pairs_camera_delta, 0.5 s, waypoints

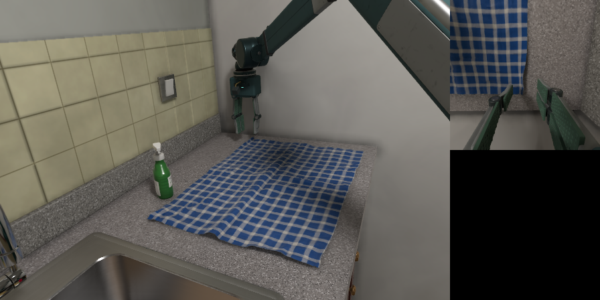R 95 -95 1281, 8 93 36, -86 -12 50, 61. Camera 454, -8 -93 -36

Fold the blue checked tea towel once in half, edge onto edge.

position x=+11 y=+31 z=+15 grip=-21
